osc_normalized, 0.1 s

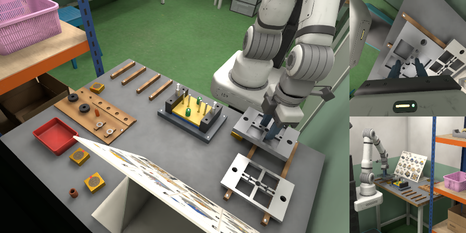R 364 162 80, -1 -1 -100, 79 62 -1, 38. Camera 850 153 545, -57 -36 -74, -58 81 6

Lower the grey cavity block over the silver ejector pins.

[-0.001, -0.011, 0.017, 0.010, -0.006, 0.014, 1.00]
